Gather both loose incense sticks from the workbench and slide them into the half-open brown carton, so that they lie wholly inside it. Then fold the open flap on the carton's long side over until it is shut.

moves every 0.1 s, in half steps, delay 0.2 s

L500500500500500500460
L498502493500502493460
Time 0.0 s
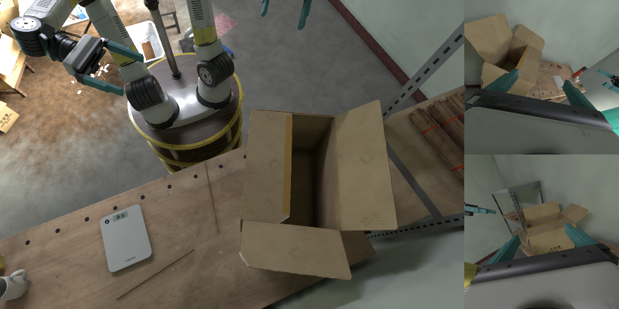C566 R429630368593522472472497404110e368636471 L531631417478540411406467509110e460618481

R499500502 L496506482501506486460
L494510471500508477500
L494512461500510470460
L492514454502512467466
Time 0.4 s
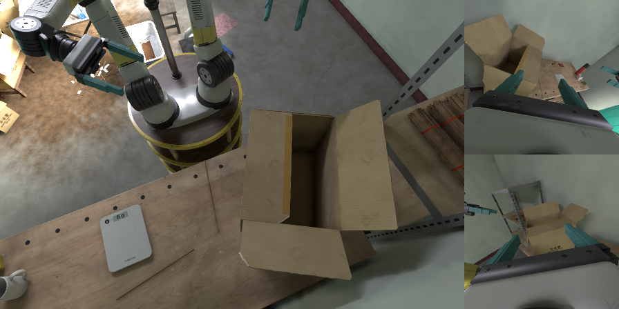C566 R429630368593522472472497404110e368637471 L531632413479543412403478512070e459618482

L492516451502512467500
L491516448502512467500
L489516444502514467500
L488518439502516467500
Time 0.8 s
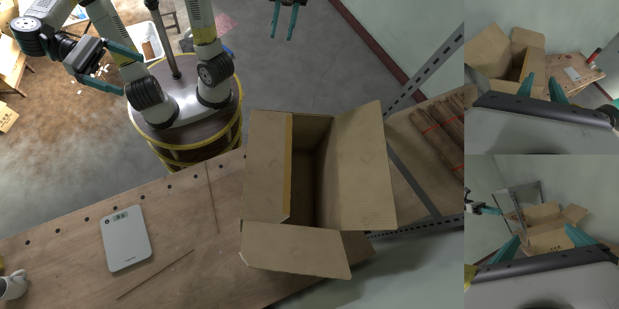C566 R429630368593522472472497404110e368637471 L529636402483549415402502521036e458619482

L488520436502514467500
L485520434502514467500
L482520431504516465500
L481524428505516466500
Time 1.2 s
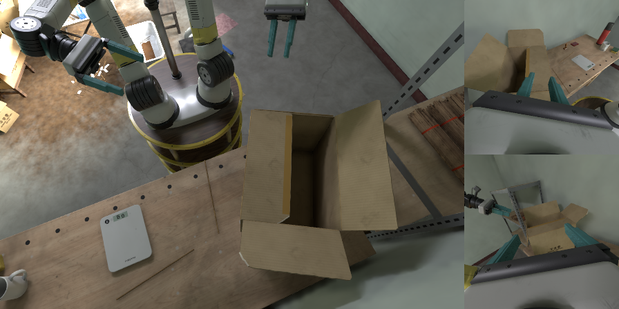C566 R429630368593522472472497404110e368637471 L526640387486555418409526533036e459618482

L479524424506516469500
L475526424506518469500
L473528422507518468500
L469530424507518468500
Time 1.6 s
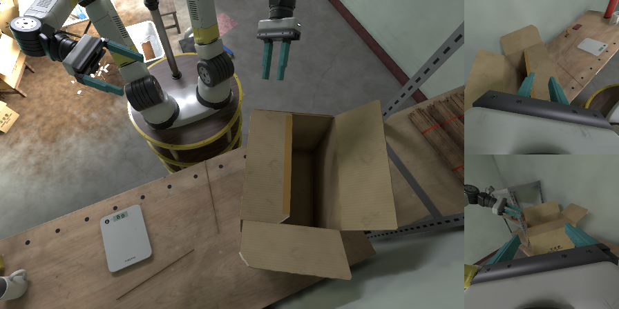C566 R429630368593522472472497404110e368637471 L522646370490562422424545546036e462616479

L467532428507518470500
L464534431507520470500
L464536435507520470500
L462538441506522472500
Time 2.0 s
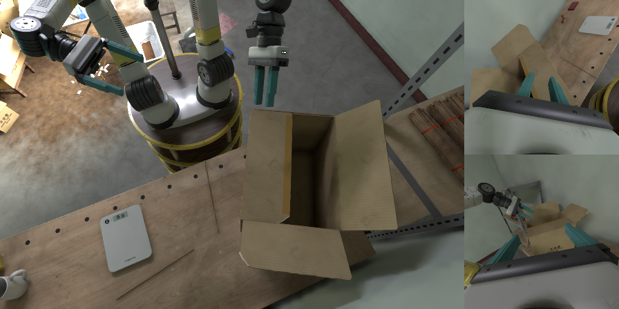C566 R429630367593522472472497404110e368637471 L515653353495569428444558559036e467614473

L460540447506522472500
L460542453506522472500
L460544457508522473500
L460546460508524473500
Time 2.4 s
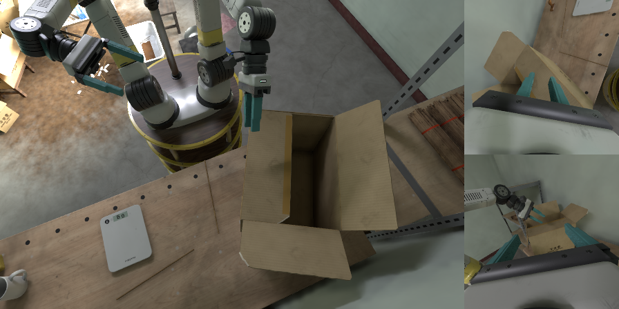C566 R429630367593522472472497404110e368637471 L506663341499574432469564570036e471612467

L461546466508524473500
L462546471506524475500
L462548474506526475500
L461550478508526476500
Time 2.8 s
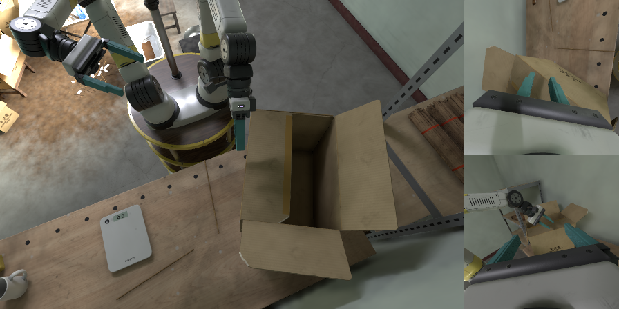C566 R429630367593522472472497404110e368637471 L497673332502578437496563578036e475610460

L464550481508526476500
L465552484506528475500
L465554486507528478500
L466552489507528478500
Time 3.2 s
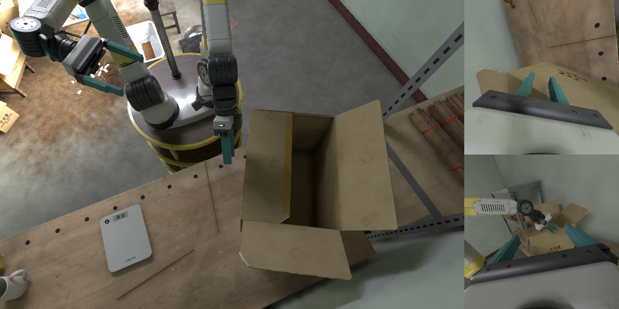C566 R429630367593522472472497404110e368637471 L489685327505581441524556579036e479609452

L467554490507528478500
L469554492507528478500
L470556493506528479500
L471556496506528479500
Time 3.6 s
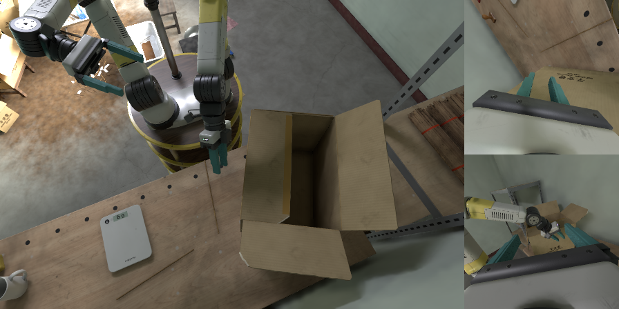C566 R429630367593522472472497404110e368637471 L482697324507583445550545574036e484609443

L472558497506530479500
L474558498506530479500
L476560499507530478500
L478560499506530479500
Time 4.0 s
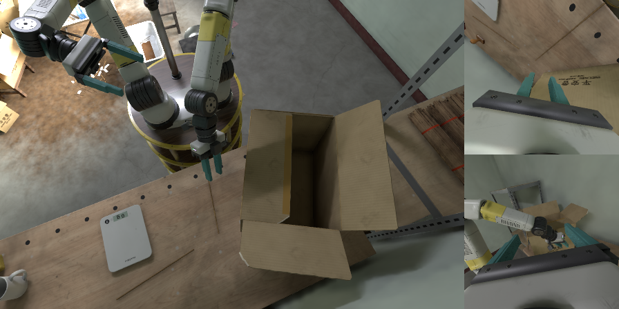C566 R429630367593522472472497404110e368637471 L476711323508585447572532562036e491611433

L481562498507530480500
L481564498507530480500
L484566498504530481500
L488562499503528482500
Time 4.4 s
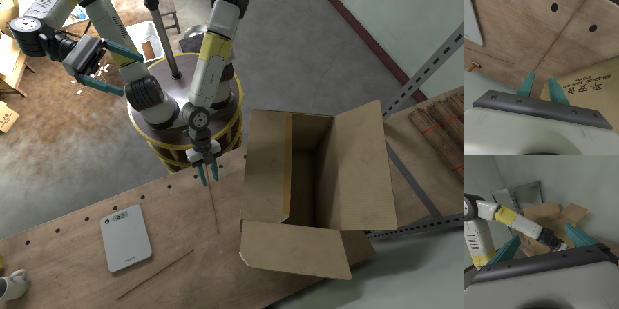C566 R429630367593522472472497404110e368637471 L471725322510586450588516544036e495614419

L492556497505526484500
L495548496505522486500
L498540499503518490500
L500524500500512493500
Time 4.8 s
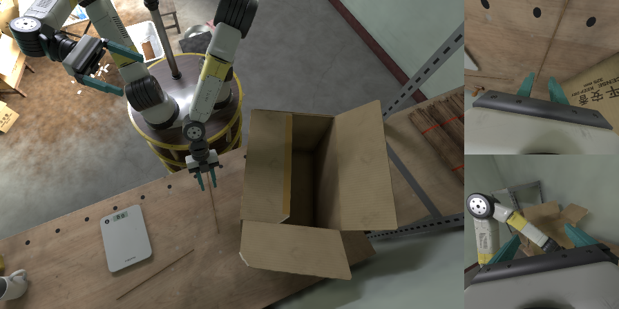C566 R428630367593522472472497404110e368637471 L469738320511587451596503526036e497618407

L502508501
hold
hold
hold
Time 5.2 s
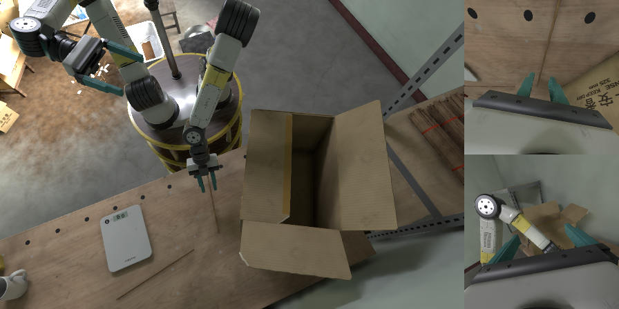C566 R428630367593522472472497404110e368637471 L469741320511587451598500521036e498620404

hold
hold
L500498503
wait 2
L500518497
L502538491
L501548488e514532448
L500550490500498500500
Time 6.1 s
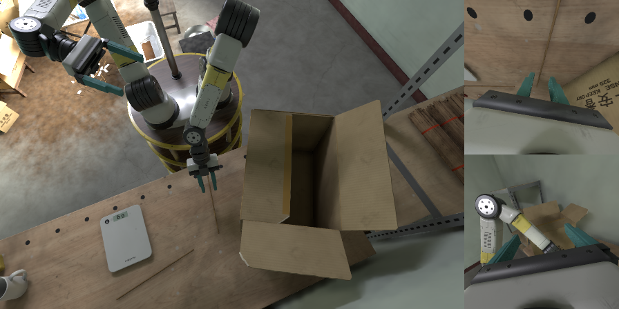C566 R428630367593522472472497404110e368637471 L469744320511587451598500521036e498622400

L500546493
L501540496
L500532500
L500526500
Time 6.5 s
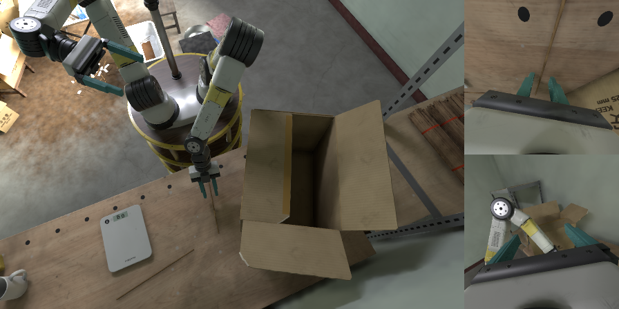C566 R429630367593522472472497404110e368637471 L470755317511587451597500522036e501629389

L502514501
L500504503
hold
hold
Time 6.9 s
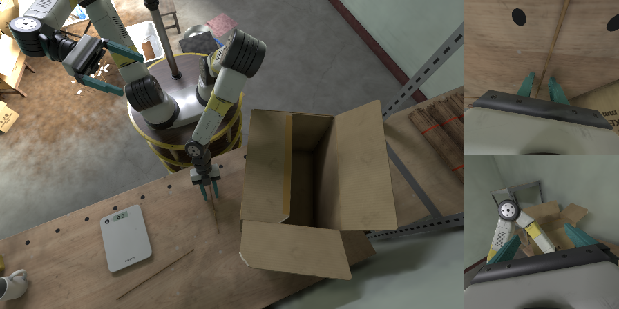C566 R428630367593522472472497404110e368637471 L470759317511587451598500522036e502631386

L500500503500500500464
L500498503
hold
hold
hold
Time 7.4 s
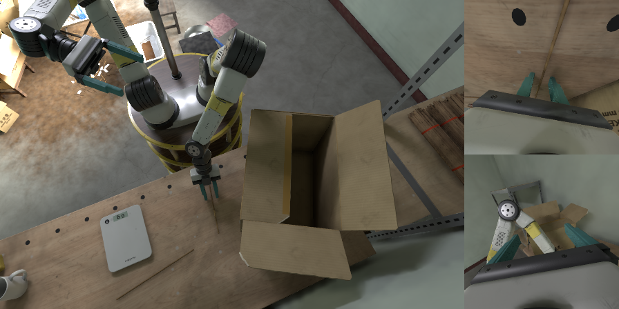C566 R428630367593522472472497404110e368637471 L470759317511587451598500522022e502631387

hold
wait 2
L499474502
L499448502502502501500
L497428500
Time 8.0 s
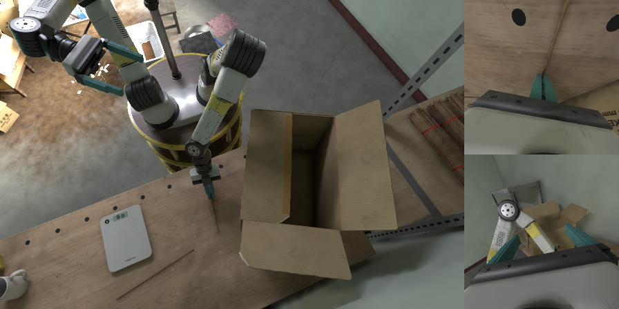C566 R428630367593522472472497404110e368637471 L470759317511587451598500522004e501630388

L494416498
L492406497502502501500
L494400495
L495398494502502501500
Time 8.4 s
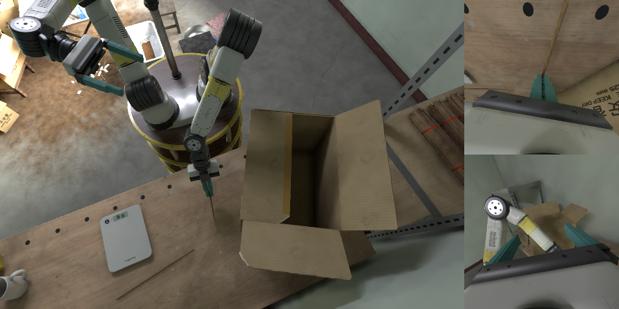C566 R428630367593522472472497404110e368637471 L469742316510587452598500521004e498620403

L495398494502504501500e505482554
L496398495502504501500e506486549
L500398493502504501500
L506398492503506500500
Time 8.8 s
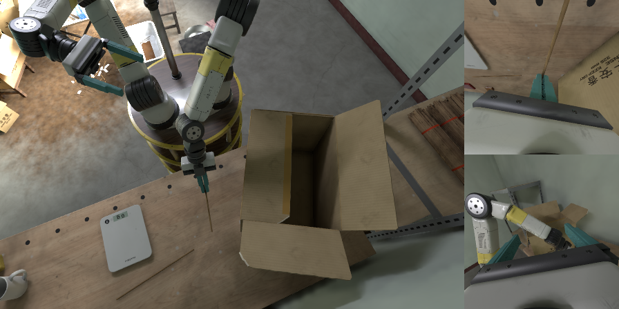C566 R428630367593522472472497404110e368637471 L467719314508588452598501519004e498616415

L512400494503506500500
L522402494501506498500
L534404495501506498500
L546410499503506500500
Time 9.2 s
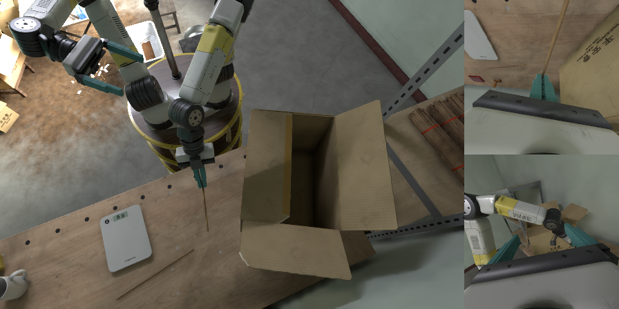C566 R428630367593522472472497404110e368637471 L469697313506588454599501515004e497613424

L557418500501508498500
L570430503501508498500
L581440506501508498500
L591454508501510498500
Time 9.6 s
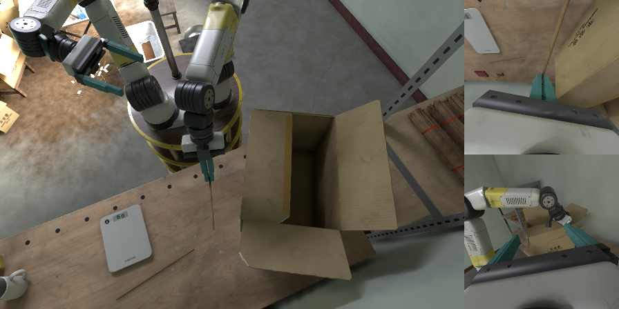C566 R429630367593522472472497404110e368637471 L480678312504589454600500509004e496612429

L597466510501510498500
L600478513502508497500e524506505
L599488514502508497500
L601496515501508498500
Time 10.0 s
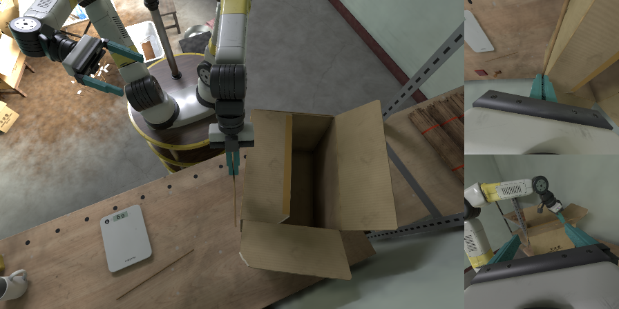C566 R429630367593522472472497404110e368637471 L501668313502589455600499502004e499612432

L601502515501510498500
L601508515501510498500
L598512516501510498500
L598516516501510498500
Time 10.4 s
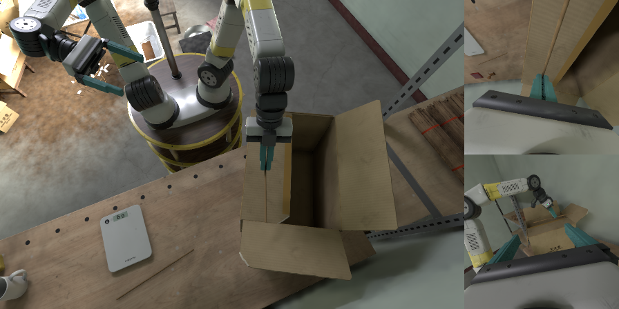C566 R429630367593522472472497404110e368637471 L523668317499590456600498494004e506615432

L595520516503510500500
L586520515503508500500
L575518514502506501500e553528490
L559516512503504502500
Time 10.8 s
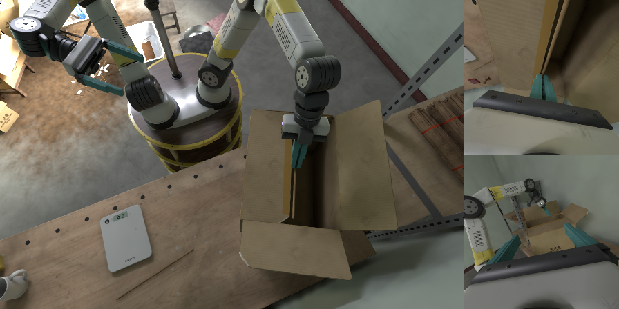C566 R429630367593522472472497404110e368637471 L545672320496591458599498487004e516619429

L544512508
L522506504
L505500504500500500500
hold
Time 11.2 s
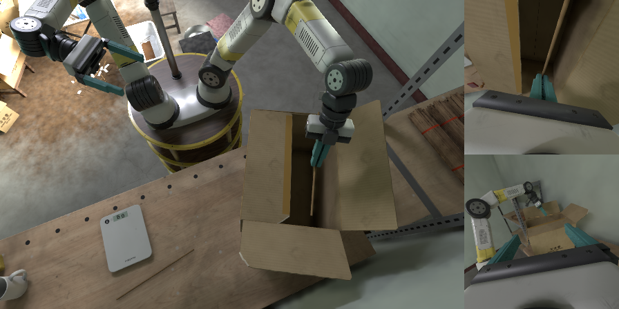C566 R429630367593522472472497404110e368637471 L557675322494591460599500484004e524624428

hold
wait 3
L496498502
hold
hold
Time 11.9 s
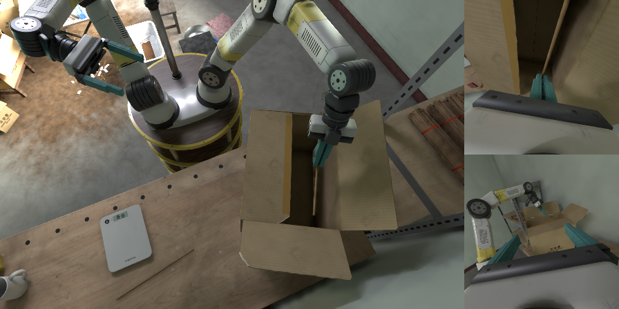C566 R429630367593522472472497404110e368637471 L557675322493591460599500484004e524623428

hold
L499526502503500500500
L499554502506500499500
L496572502508500499500
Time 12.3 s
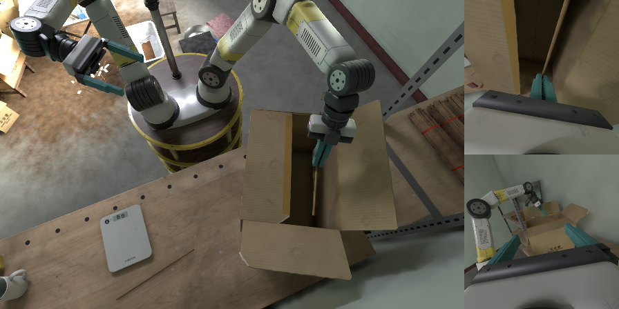C566 R429630367593522472472497404110e368637471 L557678322494592461599500484004e524624428

L498582503510500497500
L498588503510500497500
L498590503510500497500
L498590503508500499500
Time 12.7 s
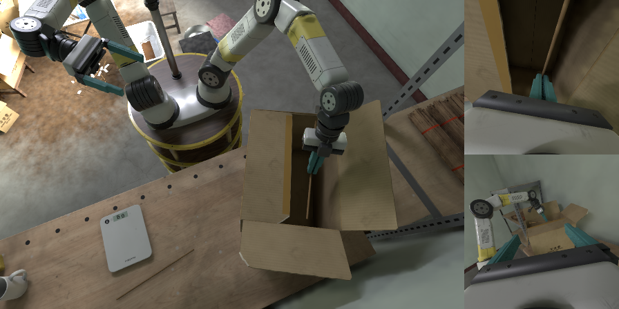C566 R429630367593522472472497404110e368637471 L557696322494594467599500484004e527626425

L499588502506500499500e528524483
L499584502504500498500
L498582503
L498580503
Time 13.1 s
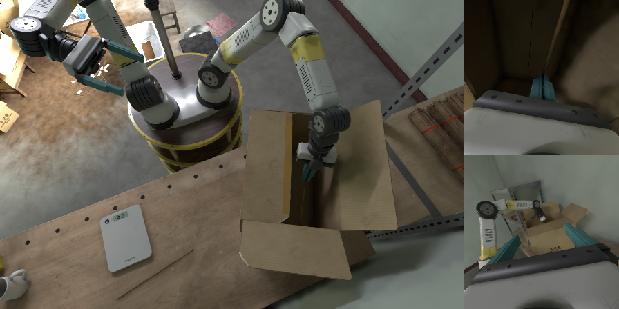C566 R429630367593522472472497404110e368637472 L557716322495596472599500484004e532630422

L499578502500500500500
L499576502
L499572502
L499560502
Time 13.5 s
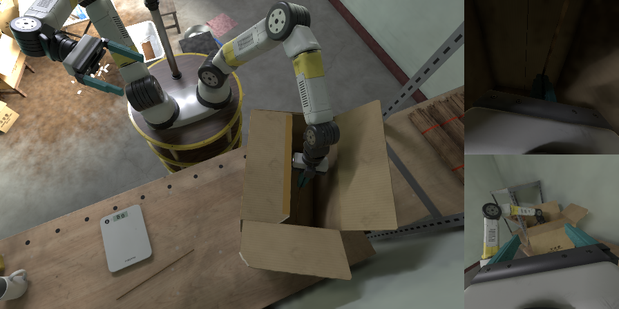C566 R429630367593522472472497404110e368637472 L557734322495596473599500484004e536635418

L499548502
L499540502
L498534503
L499518502
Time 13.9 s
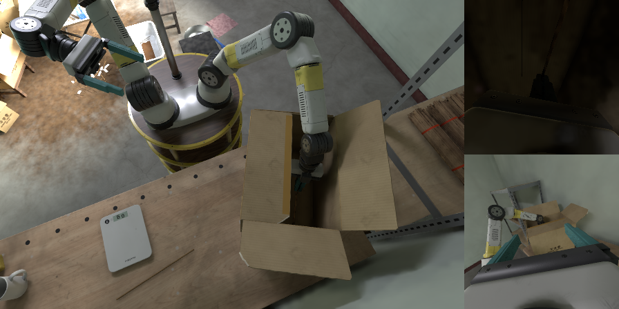C566 R429630367593522472472497404110e368637472 L557746322495596473599500484004e539639415

hold
L499498502
hold
L499498502500500500532
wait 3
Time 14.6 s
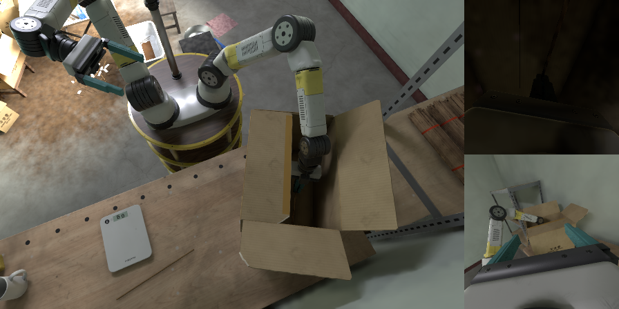C566 R429630367593522472472497404110e368637472 L557749322495596473599500484004e540640414

hold
hold
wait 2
L499470502e498494509
L499440502e490484517
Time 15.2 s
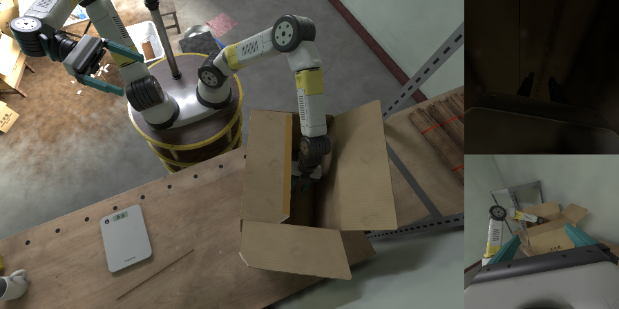C566 R429630367593522472472497404110e368637472 L557749322495596473599500484036e540640414

L499418502e481476518
L497408500
L499400502
L499396502
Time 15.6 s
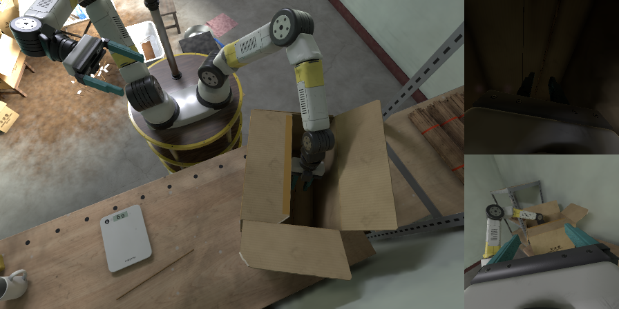C566 R429630367593522472472497404110e368637472 L557735322496596473599500484036e536635419

L499394502
L499396502
L498396499500502500500
L498396493
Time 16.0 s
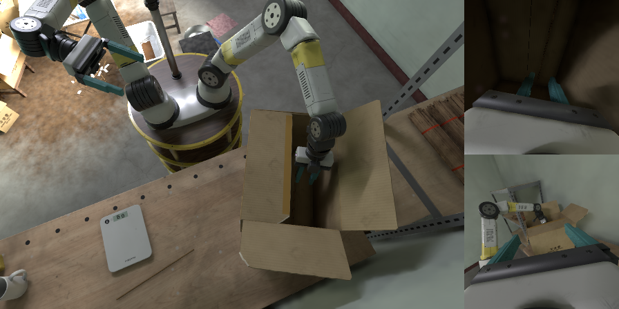C566 R429630367593522472472497404110e368637471 L557712322496596473599500484036e530629422

L493402480500508500500
L486408462500514500500e511520458
L469418452500518503500
L452430447499520502500
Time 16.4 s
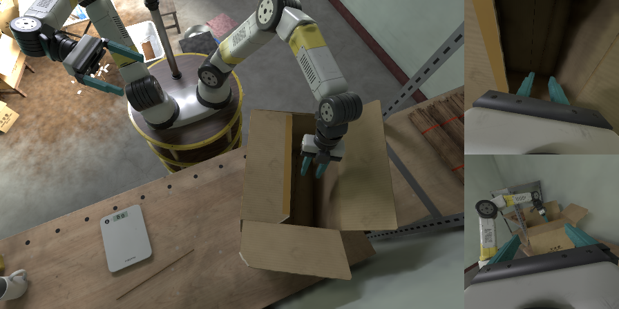C566 R429630367593522472472497404110e368637471 L556690318494596473598500479036e528629417

L432444447499520502500
L418458449498520503500
L412472451498518503500
L406480455498516503500
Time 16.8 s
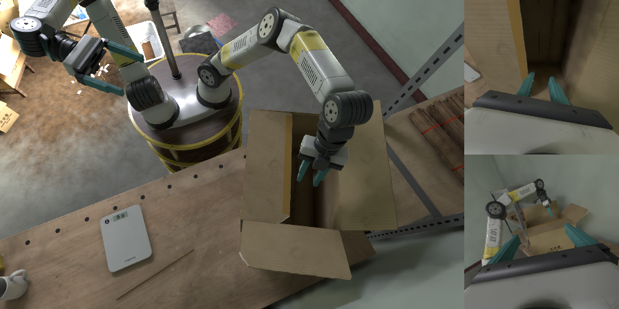C566 R429630367593522472472497404110e368637472 L544675306488596474594502465036e526633404

L401490459499516502500
L402498461499514502500
L403506463498512503500
L402510464496512502500
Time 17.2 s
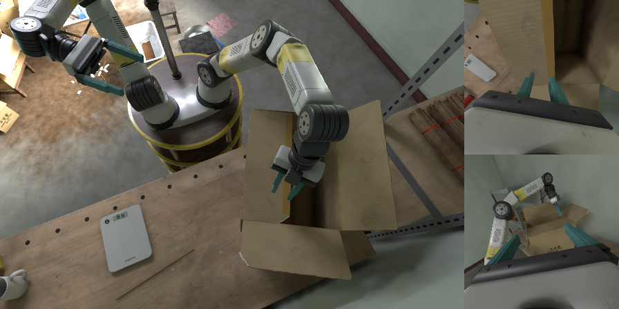C566 R429630367593522472472497404110e368637472 L523672296483595475588503453036e520634395

L401514466496512502500e480510470
L402520467498510503500
L405526467498510503500
L406526465498510503500
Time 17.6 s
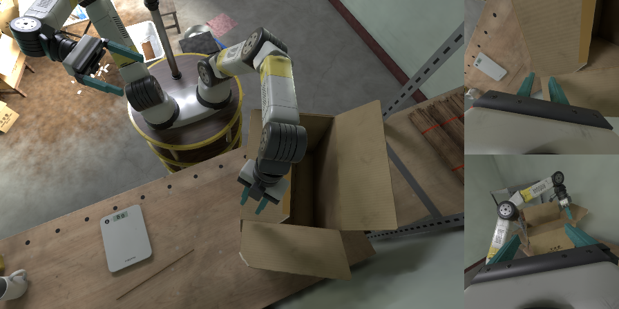C566 R429630367593522472472497404110e368637472 L502675287480594474584503445036e515636388

L408532466498510503500
L408536466496510502500
L411540466496510502500
L414542465498510503500
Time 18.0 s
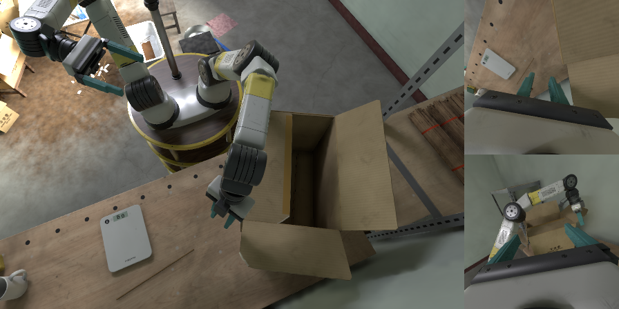C566 R429630367593522472472497404110e368637472 L481682279476594475579504439036e508639380

L416546465498510503500
L419548464496510502500
L422554464497508500500
L426558462497508500500e463548452
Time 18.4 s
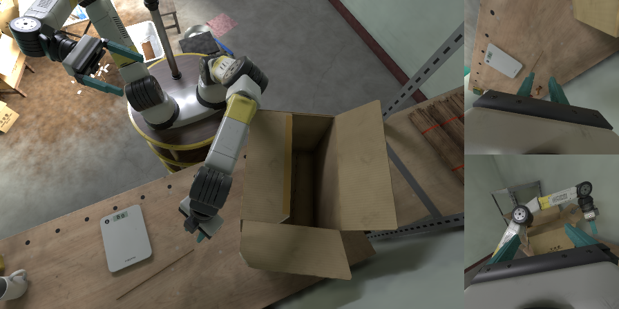C566 R428630367593522472472497404110e368637472 L462692270472593476574505433036e500645370

L429562462496510502500
L434566461496512502500
L439572462494512501500
L446576462494512501500
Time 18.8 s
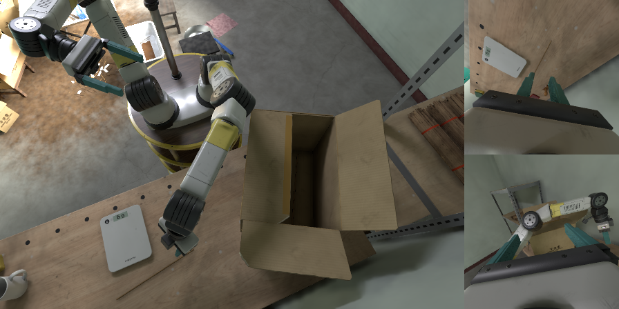C566 R428630367593522472472497404110e368637472 L445706261470592476569504428036e491657360

L455580464493512502500
L461584468495512504500
L472580474496512502500
L477572480494512501500
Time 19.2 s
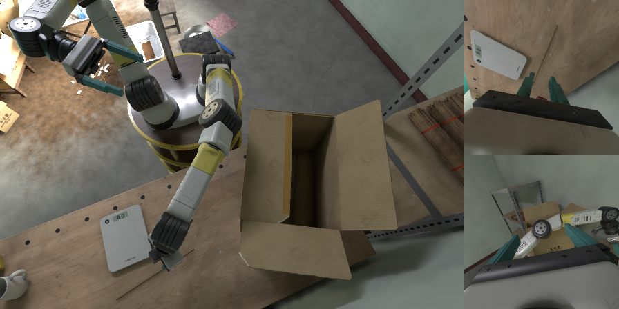C566 R428630367593522472472497404110e368637472 L434724253467591476561502421036e483670352

L486558489494510501500
L492544497496506502500
L497524500
hold
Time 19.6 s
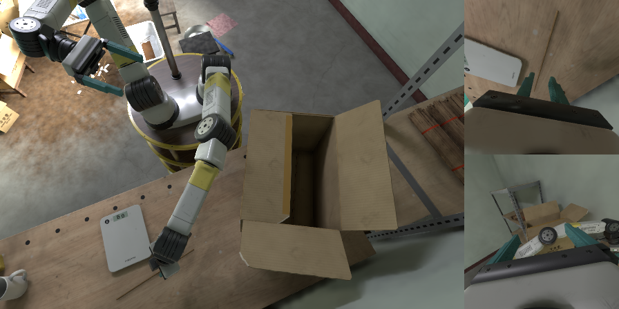C566 R428630367593522472472497404110e368637472 L429739248464590477555500416036e481679348

L500498503
L502498504500502500500
hold
hold
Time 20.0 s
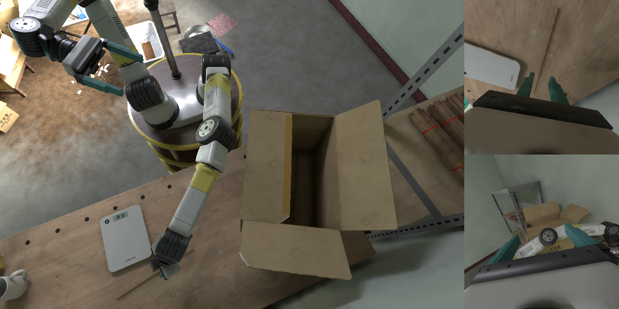C566 R428630367593522472472497404110e368637472 L429741248463590476554500416036e481679348

L502498501
hold
L497512500
L491538498
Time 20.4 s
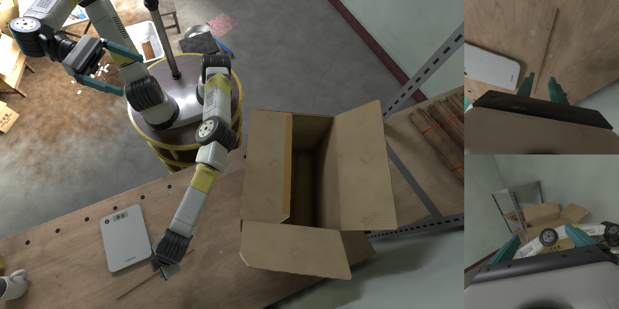C566 R428630367593522472472497404110e368637472 L429741248463590477554500416036e480680348

L488558496
L491562496
L494554498
L496542499
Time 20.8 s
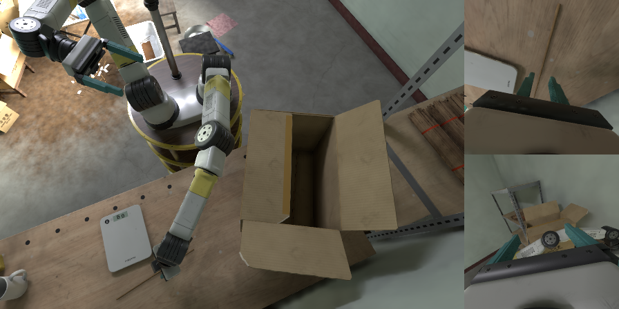C566 R428630367593522472472497404110e368637472 L427753247463590477553500415036e478686346

L499528502
L500512503
hold
hold
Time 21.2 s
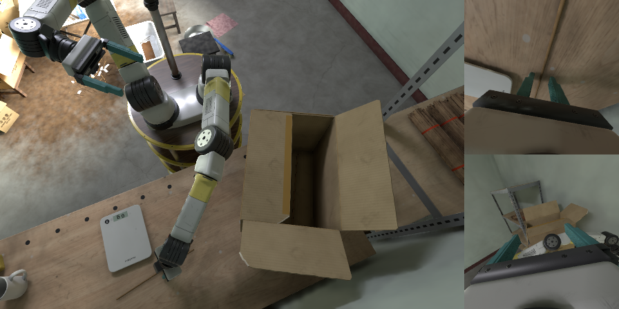C566 R428630367593522472472497404110e368637472 L426760246463590477554500416036e478689346

L502498504500502500464
L502496504
hold
hold
hold
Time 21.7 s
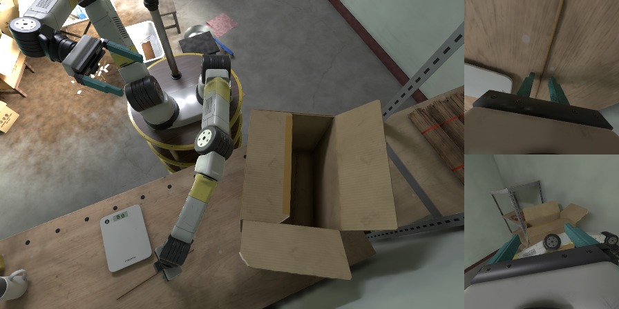C566 R428630367593522472472497404110e368637472 L426759246463590477553500415024e478690346

hold
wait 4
L502498504
L504498505
hold
